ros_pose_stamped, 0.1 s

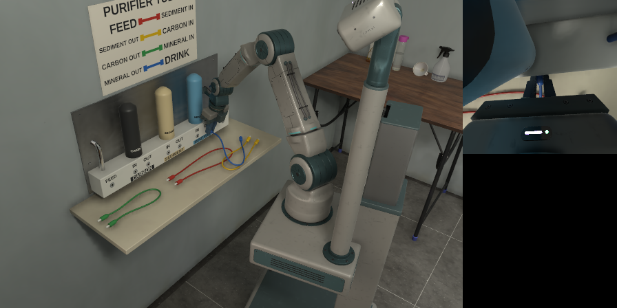R 550 -267 67, 28 -8 -96, -27 -96 0, 13. Base. Camera -137 1039 928, 34 -76 -55, -91 -42 1
pose: {position: {x: 0.5502, y: -0.2665, z: 0.0675}, orientation: {x: 0.980, y: -0.133, z: 0.148, w: 0.021}}
gripper: {position: 0.0131}
base: {forward: 0.0000, left: 0.0000, turn_left: 0.000}

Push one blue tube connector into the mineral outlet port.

pose: {position: {x: 0.5468, y: -0.2657, z: 0.0683}, orientation: {x: 0.980, y: -0.134, z: 0.147, w: 0.020}}
gripper: {position: 0.0003}
base: {forward: -0.0002, left: 0.0000, turn_left: 0.000}
